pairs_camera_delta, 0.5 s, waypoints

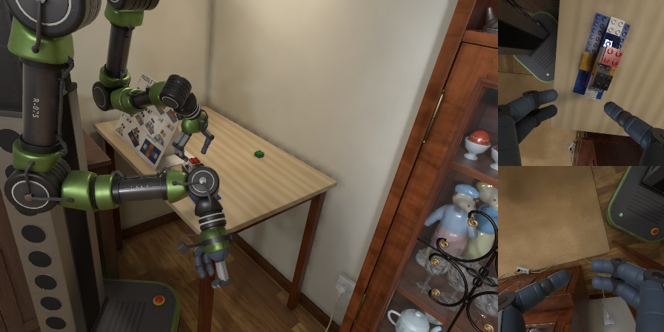R -91 274 815, -11 92 38, -53 -37 76, 25, tips 0 -22 130, 12 20 130, -12 20 130. L -181 -37 1135, -11 86 49, 72 -27 63, 60, tips 0 39 138, 12 -38 138, -12 -38 139. Base. Camera 698, 11 -87 -48

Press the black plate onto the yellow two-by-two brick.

done
